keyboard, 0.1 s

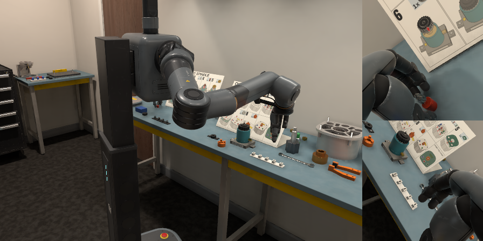R 357 404 995, 0 100 0, 33 0 94, 71, tips 17 3 124, 27 90 125, 6 90 124, -13 40 66. L -169 597 2034, 7 99 11, -56 13 -82, 32, tips 16 -23 124, 26 -70 125, 6 -71 125, -13 -40 66. Base. Camera 1443, 0 34 94, 100 -1 0

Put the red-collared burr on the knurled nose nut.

L> f3
